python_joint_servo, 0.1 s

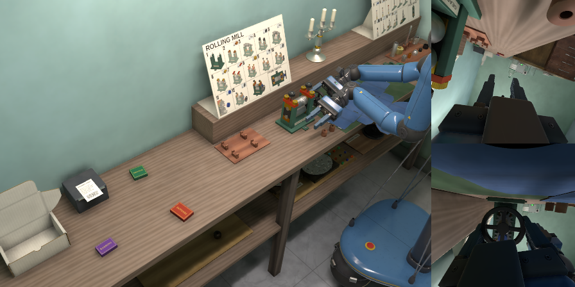R joints -21 22 52 80 -61 65, 533 167 63, 9 96 -28, -97 1 -26, 80. L joints -12 -6 97 -73 -99 -78, 403 362 112, 5 96 -29, -98 0 -17, 36. Torso joints 757. Base. Camera -396 1547 1224, 57 -48 -67, -64 -77 1
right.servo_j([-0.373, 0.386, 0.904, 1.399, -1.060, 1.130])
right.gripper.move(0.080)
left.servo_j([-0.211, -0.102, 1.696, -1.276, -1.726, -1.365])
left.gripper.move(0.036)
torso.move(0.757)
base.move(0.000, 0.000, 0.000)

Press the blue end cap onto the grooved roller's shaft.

right.servo_j([-0.391, 0.399, 0.886, 1.404, -1.042, 1.128])
right.gripper.move(0.070)
base.move(0.000, 0.000, -0.001)
